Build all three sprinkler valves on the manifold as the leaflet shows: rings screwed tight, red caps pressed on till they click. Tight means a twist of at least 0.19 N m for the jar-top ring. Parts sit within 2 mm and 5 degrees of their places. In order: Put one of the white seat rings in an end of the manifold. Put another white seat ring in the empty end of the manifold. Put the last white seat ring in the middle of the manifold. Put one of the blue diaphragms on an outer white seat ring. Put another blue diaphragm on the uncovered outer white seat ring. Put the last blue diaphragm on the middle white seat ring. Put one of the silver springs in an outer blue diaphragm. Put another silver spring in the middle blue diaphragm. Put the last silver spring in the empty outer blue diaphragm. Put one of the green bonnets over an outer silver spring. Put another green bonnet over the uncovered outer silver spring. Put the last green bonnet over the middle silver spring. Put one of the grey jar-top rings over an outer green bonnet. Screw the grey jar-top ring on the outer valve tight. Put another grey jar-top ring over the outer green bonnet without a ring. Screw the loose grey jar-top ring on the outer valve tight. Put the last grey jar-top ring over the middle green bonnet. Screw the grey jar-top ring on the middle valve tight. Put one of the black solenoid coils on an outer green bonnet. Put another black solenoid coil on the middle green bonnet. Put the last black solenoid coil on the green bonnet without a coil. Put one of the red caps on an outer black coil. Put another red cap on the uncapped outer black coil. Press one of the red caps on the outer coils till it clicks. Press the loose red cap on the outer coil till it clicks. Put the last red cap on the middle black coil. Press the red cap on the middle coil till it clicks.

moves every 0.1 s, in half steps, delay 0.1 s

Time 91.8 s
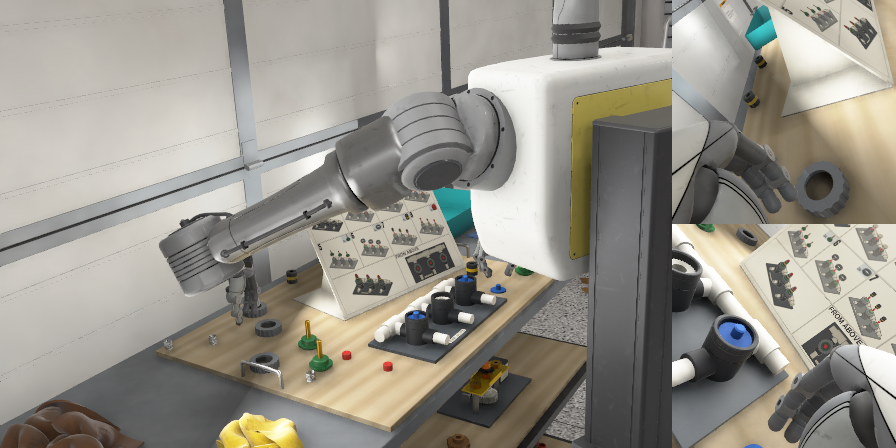C517 R584668669500600500403500525027t515529634i526573636m507573636r489543571e678612611 L437665625501600500473500404039t514477634i526422635m506421635r489457571e444592517

L421510492
L445508492501496503500
L466506494
L483504495
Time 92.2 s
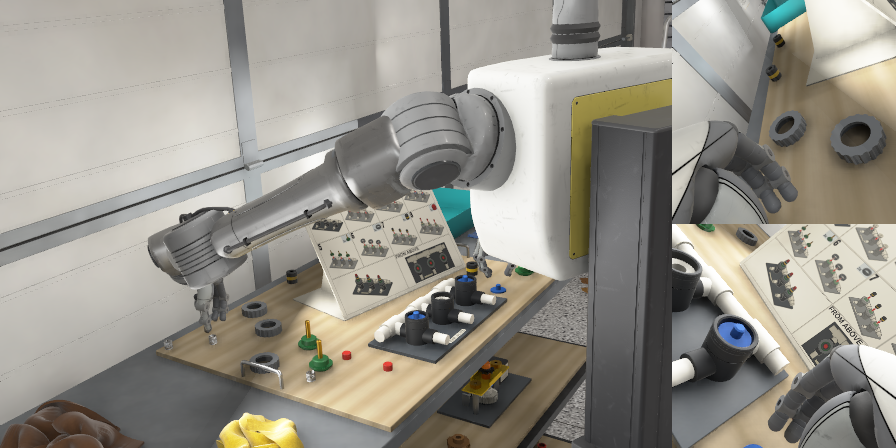C517 R584668669501600500403501525027t515529634i526573636m507573636r489543571e678612611 L421667624500600500476500403039t514477634i526422635m506421635r489457571e445591522

L496500498500500500500
hold
hold
hold
hold
